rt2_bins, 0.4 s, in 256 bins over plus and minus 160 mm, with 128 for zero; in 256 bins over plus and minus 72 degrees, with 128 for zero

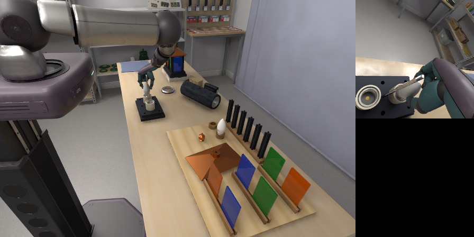R 277 488 124, -1 0 -100, -94 33 1, 16, tips 13 25 124, 16 67 125, 7 45 70, -10 42 62, -21 40 56. Base. Camera 367 -487 578, 7 82 -56, 100 -8 1

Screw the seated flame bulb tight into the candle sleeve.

0 128 128 128 128 128 128 193 124 116 130 128 139 130 128 128 128 128 128 128 128 128 128 128 128 128
